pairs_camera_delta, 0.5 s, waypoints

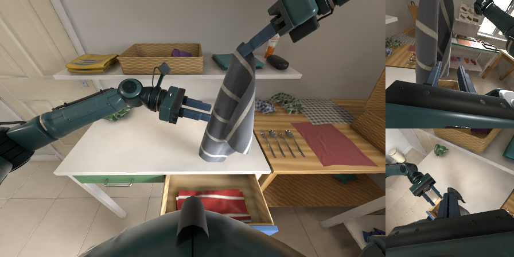R 125 -182 312, -56 22 80, 63 -51 58, 2. L 39 -46 387, 97 24 6, -12 67 -73, 37. Base. Head 0 43. Camera 1404, 0 -73 -68

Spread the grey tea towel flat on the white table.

R: position x=+0 y=+0 z=+0 rotation rx=+0.0 ry=-0.1 rz=+0.0 grip=-2 | L: position x=+52 y=-10 z=-5 rotation rx=+0.0 ry=+0.1 rz=+0.1 | base forward=+0 left=+0 turn_left=+0.0 | head pan=+0.1 tilt=-0.2
